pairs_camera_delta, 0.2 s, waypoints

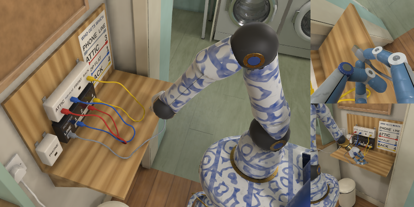R 28 -5 1052, -1 -6 100, 0 100 6, 20, tips 0 28 101, 13 3 143, -13 3 144. Base. Camera 827, 0 -68 -73

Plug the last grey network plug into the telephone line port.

position x=-14 y=+47 z=-44 rotation rx=-1.0 ry=-1.3 rz=-2.2 grip=-15 thumb thumb_x=+0 thumb_y=+0 thumb_z=+0 index index_x=-19 index_y=-2 index_z=-10 middle middle_x=+19 middle_y=-1 middle_z=-10 | base forward=+0 left=+0 turn_left=+0.0
